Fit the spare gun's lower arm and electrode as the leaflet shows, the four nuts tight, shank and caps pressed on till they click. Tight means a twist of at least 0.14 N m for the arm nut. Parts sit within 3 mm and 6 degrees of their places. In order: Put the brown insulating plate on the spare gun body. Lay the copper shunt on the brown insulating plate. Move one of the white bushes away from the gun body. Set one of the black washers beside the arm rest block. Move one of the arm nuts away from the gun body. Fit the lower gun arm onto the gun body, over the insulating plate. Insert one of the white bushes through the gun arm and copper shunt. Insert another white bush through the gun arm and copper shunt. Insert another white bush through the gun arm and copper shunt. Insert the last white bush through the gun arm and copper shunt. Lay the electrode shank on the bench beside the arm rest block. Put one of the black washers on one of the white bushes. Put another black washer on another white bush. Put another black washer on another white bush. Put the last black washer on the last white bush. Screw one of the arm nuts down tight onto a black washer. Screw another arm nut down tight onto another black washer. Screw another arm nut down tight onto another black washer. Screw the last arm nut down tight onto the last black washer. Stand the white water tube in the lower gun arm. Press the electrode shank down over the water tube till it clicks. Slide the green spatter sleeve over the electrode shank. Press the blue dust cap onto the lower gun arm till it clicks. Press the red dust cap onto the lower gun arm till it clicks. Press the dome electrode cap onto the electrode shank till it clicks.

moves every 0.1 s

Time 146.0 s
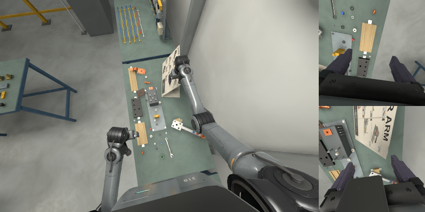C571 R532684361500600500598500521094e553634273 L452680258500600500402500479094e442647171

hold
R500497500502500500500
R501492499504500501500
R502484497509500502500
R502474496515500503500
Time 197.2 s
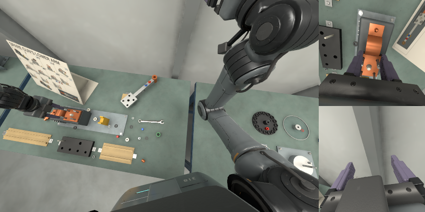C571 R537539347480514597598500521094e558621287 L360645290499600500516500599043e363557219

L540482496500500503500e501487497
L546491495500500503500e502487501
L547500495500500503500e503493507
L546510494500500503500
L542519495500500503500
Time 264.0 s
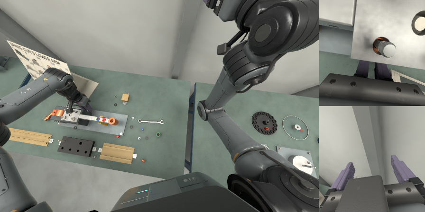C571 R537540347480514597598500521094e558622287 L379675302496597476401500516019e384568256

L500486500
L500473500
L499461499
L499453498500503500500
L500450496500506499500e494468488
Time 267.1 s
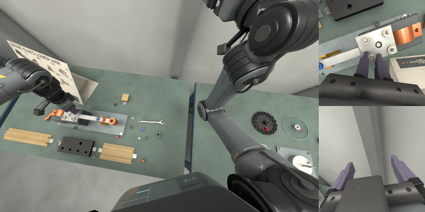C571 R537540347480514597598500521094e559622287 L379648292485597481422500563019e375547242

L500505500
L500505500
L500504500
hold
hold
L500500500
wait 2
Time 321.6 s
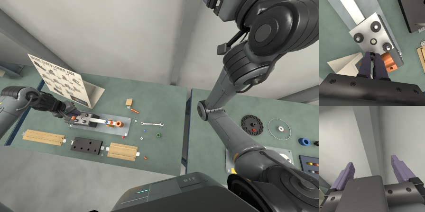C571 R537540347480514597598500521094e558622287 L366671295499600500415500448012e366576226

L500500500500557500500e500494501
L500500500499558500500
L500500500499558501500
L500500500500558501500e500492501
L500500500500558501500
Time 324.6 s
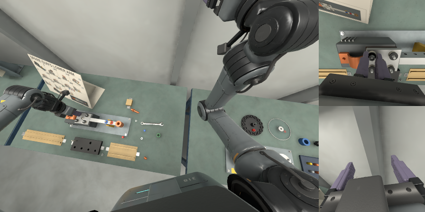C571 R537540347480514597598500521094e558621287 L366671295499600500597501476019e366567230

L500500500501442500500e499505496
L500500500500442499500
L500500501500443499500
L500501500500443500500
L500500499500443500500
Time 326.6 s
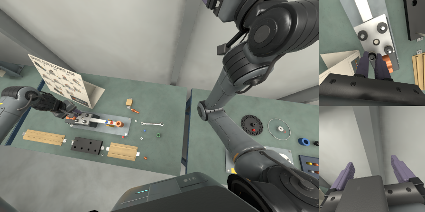C571 R537540347480514597598500521094e558622286 L366672295499600500439499421019e366580226

L500500500500488500500
hold
hold
hold
L500500500500504500500
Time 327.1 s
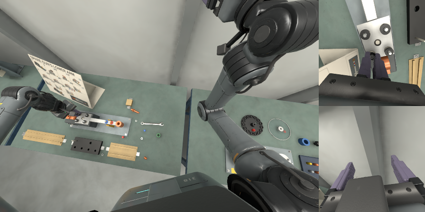C571 R537540347480514597598500521094e559622286 L365672295499600500442500419012e366580226

L500500500500524500500
L500500500500546500500
L500500500500555500500e499493501
L500500500499557500500
L500500500499558500500
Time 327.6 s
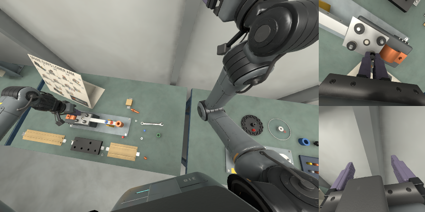C571 R537540347480514597598500521094e558622287 L366672295499600500400500495012e366578226

L500500500500557500500
L500500500500557500500
L500500500500557501500e500493502
L499500500500557501500
L499501500499558501500
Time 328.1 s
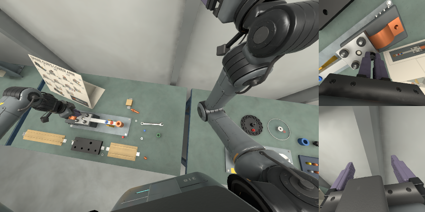C571 R537540347480514597598500521094e559622286 L366672295500600500449499586012e366576227

L499501500500557501500
L499501500500557501500
L499501500500558501500e500491502
L499501500500558501500
L499501500499557501500
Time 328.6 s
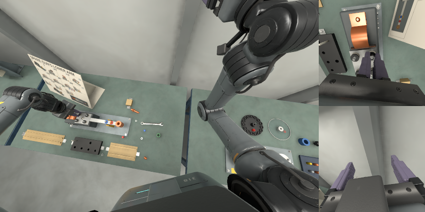C571 R537540347480514597598500521094e558622286 L366672295500600501553500585012e366572228

L499501500499557501500
L499501501500557500500
L499501501500557500500
L499501501500557501500e501493503
L500501501500557501500
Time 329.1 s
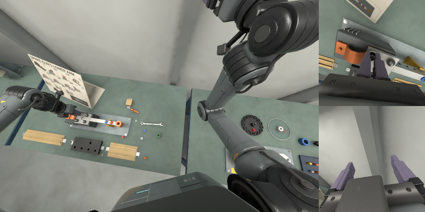C571 R537540347480514597598500521094e559622287 L366672294499600500600501492012e366569229

L500501501500557500500
L500501501500558500500
L500501501500558500500e502489505
L500501501500553500510
L500500501500533501507
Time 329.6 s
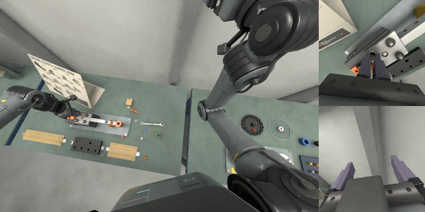C571 R537539347480514597598500521094e558621287 L365672295500600500546500411012e367564231

hold
L500500500500502500500
hold
hold
L500501500
hold
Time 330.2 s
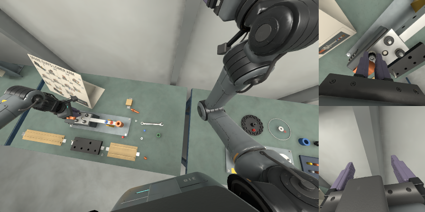C571 R537539347480514597598500521094e558621287 L365672295499600500541500409019e367564231

hold
hold
L500500500500475500500
L500500500500451500500
L500500500501444500500
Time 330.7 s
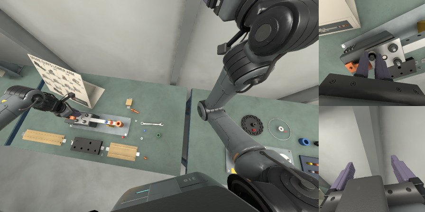C571 R537539347480514597598500521094e558621287 L366672295499600500578501438019e367565230

L500500500501443500500
L500500500500443500500
L500500500500443500500
L500500500501443500500e499503498
L500500500501443500500
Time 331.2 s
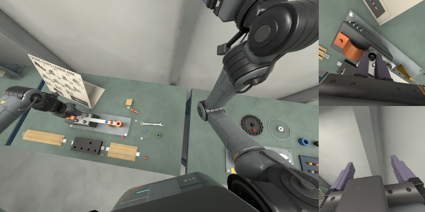C571 R537540347480514597598500521094e558622287 L365672295499600501591501541019e366570229

L500500500500443500500
L500500500500443499500
L500500500501442499500
L500500500500442500500
L500500500500443500500e500503499
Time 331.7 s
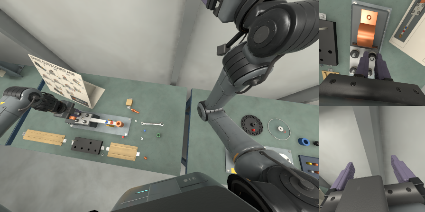C571 R537540347480514597598500521094e559622286 L365672295499600500506500600019e366574227

L501500501500443500500
L500500500500443500500
L500500500500443500500
L500500500501443500500
L500500500501442500500
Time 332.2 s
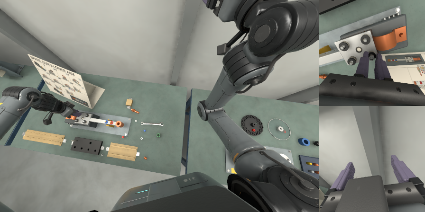C571 R537540347480514597598500521094e558622286 L366672295499600501414499552019e366576226

L500500499500443500500e500501500
L500500500500443499500
L500500501501443499500
L500501499500443500500
L500500499500442500500
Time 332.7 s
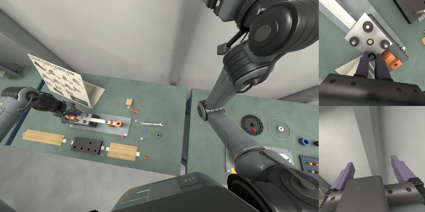C571 R537540347480514597598500521094e558622287 L366672295499600500415499448019e366579226

L500500501500446500481
L500500500500467500500
L500500500500489500500
hold
hold
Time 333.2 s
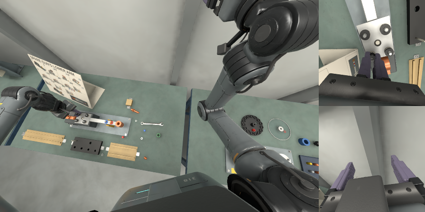C571 R537540347480514597598500521094e558622287 L366672295499600500442499418012e366580226

hold
L500500500500504500500
L500500500500524500500e499494501
L500500500500546500500
L500500500500555500500
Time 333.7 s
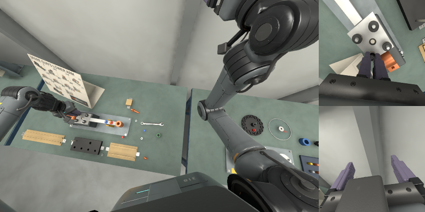C571 R537539347480514597598500521094e558621287 L366671295499600500412500453012e366578226

L500500500500557500500
L500500500500557500500
L500500500500557500500
L500500500499557501500e501492504
L500500500499558501500
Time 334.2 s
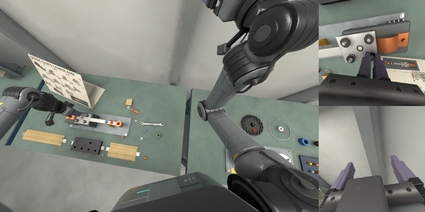C571 R537540347480514597598500521094e558622287 L366673295499600500418499557012e366577226

L500500500500558500500
L499500500500557500500
L499500500500557501500
L499500500500557501500e500492503
L499500500500557501500
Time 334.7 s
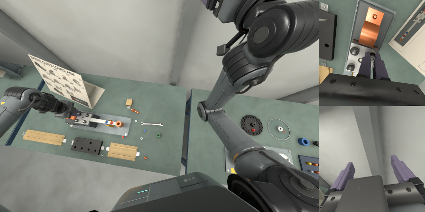C571 R537540347480514597598500521094e559622286 L366673295500600500512500599012e366574227

L499500500500557501500
L499500500500558501500
L499500500499558501500
L499500500499557501500
L500500500500557500500e500492504
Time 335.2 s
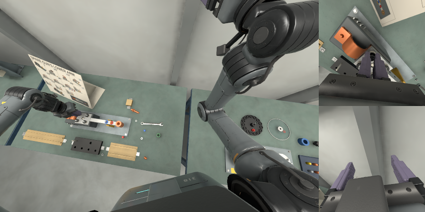C571 R537540347480514597598500521094e559622286 L366673295500600500594500535012e366571228

L500500500500557500500
L500500500500557501500
L500500501500557501500
L500500501499557501500
L500500500499557500500e502490506
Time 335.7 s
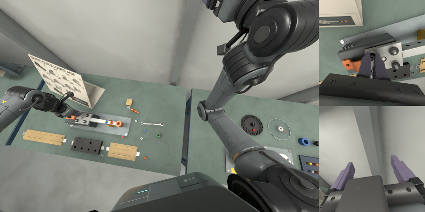C571 R537540347480514597598500521094e559622286 L366672295499600500574501433012e366567230

L500500500500553500510
L500500500500534500507
hold
hold
hold
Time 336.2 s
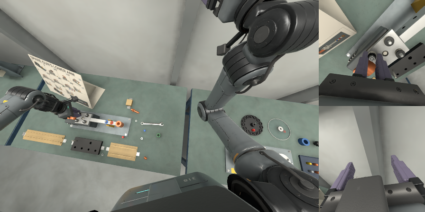C571 R537540347480514597598500521094e559622286 L366673295500600501542501409021e367565231

hold
L500500500500496500500
L500500500500476500500
L500500500500454500500
L500500500500444500500
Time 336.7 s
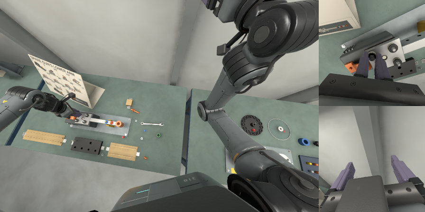C571 R537540347480514597598500521094e559622286 L366673295499600500579501438019e367566230

L500500500500443500500
L500500500501443500500
L500500500501443500500e498505498
L500500500500443500500
L500500500500443500500
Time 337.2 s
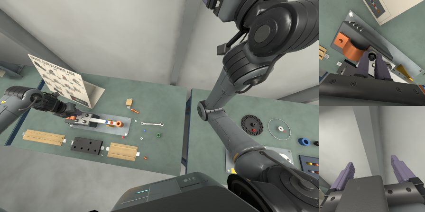C571 R537540347480514597598500521094e559622286 L366672295499600500591501541019e366570229

L500500500500443500500
L500500500500443500500
L500500501501443500500e500502497
L500500500501442500500
L500501499500443500500
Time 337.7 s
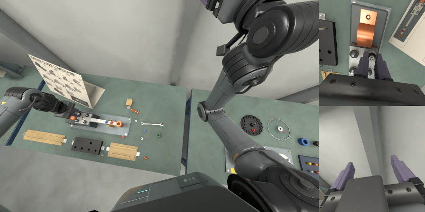C571 R537541347480514597598500521094e559622286 L366673295499600500506500600019e366574227

L500501500500443499500
L500500501501443500500
L500500500500443500500
L500500499500443499500e500504499
L500500500500443500500
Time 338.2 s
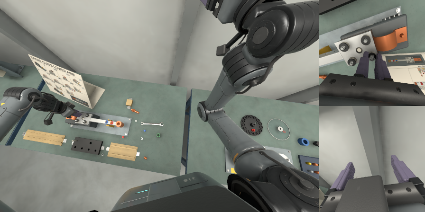C571 R537541347480514597598500521094e559622286 L365673295500600500414499552019e366577226

L500500500500442500500
L500500500500442500500
L500500500501443500500e499502499
L500500500501443500500
L500499500500443500500
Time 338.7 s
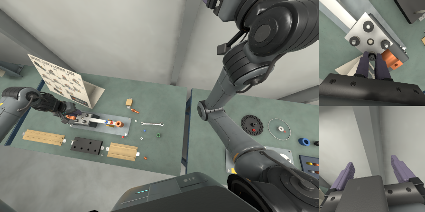C571 R537540347480514597598500521094e558622287 L365672295499600500415499448019e366579226

L500500500500447499481
L500501500501467499500
L500500499500488500500
L500500500
hold
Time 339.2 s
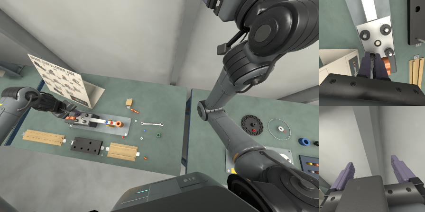C571 R537540347480514597598500521094e558622287 L366672295500600500443500418012e366580225

hold
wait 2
L500500500500525500500
L500500500500549500500
L500500500500556500500e499491502
L500500500500557501500
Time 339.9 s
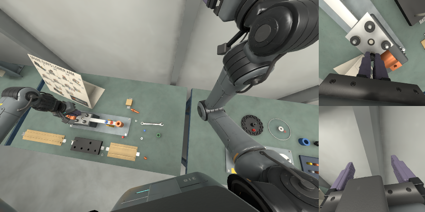C571 R537539347480514597598500521094e558621287 L366672295500600501407500463012e366578226

L500500500500557501500
L500500500499557501500
L500500500499557501500
L500500500499557501500
L500500500500557500500e500493503
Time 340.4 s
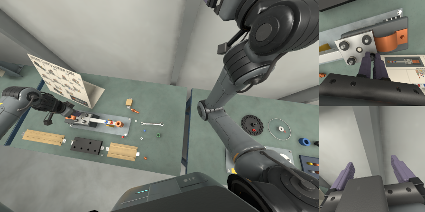C571 R537539347480514597598500521094e558621287 L366672295499600500424499565012e366576226

L500500500500558500500
L500500500500558501500
L500500500500557501500
L500500500500557500500
L500500500499557500500e501493505
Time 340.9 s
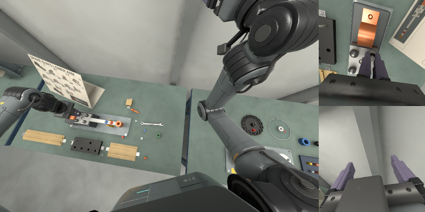C571 R537540347480514597598500521094e558622287 L366672295500600501523499597012e366573227

L500500500499557501500
L500500500500557501500
L500500500500558500500
L500500500500558500500e500493504
L500500500500557500500
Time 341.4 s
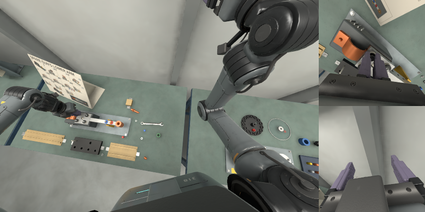C571 R537540347480514597598500521094e558622287 L366672295500600501597500524012e366570229

L500500500499557500500
L500500500499558501500
L500500500500558501500e501491503
L500500500500557500500
L500500500500553500510
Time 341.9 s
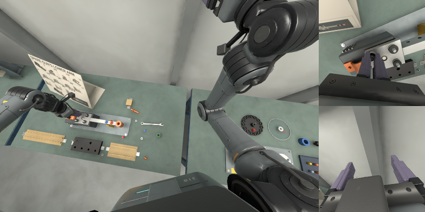C571 R537540347480514597598500521094e559622286 L366673295500600500567501426012e367566230

L500500500500534500507
hold
L500501500500502500500
L500500500500496500500
L499500500500476500500
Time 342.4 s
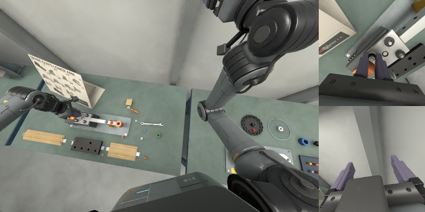C571 R537540347480514597598500521094e559622286 L366673295500600500544501410020e367565231

L499500500500454500500
L500500500500444500500e500505497
L500500500500443500500
L500500500500443500500
L500500500500443500500
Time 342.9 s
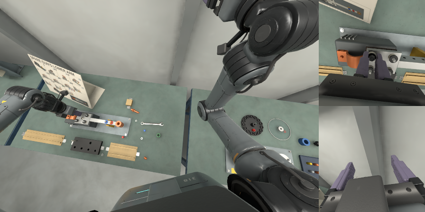C571 R537540347480514597598500521094e558622287 L366672295500600500599500487019e366569229

L500500500501443500500
L500501500500443500500e500504498
L500501500500442500500
L500500500500442500500
L500500499500443500500
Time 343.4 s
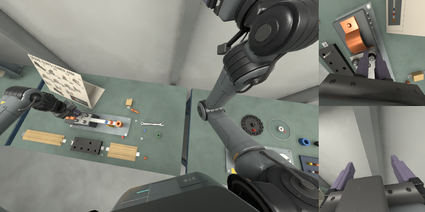C571 R537539347480514597598500521094e558621287 L365672295500600500557500582019e366572228

L500500500500443500500
L500500500500443500500e500505499
L500500500501443500500
L500500500501443500500
L500501500500443500500e501505500
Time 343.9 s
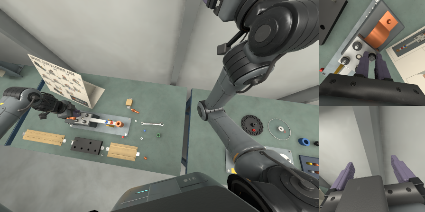C571 R537540347480514597598500521094e558622287 L366672295499600501454499589019e366575226

L500500500500443499500
L501500501500443500500
L500501500500442500500
L500500500501442500500e499502498
L499500499501443500500
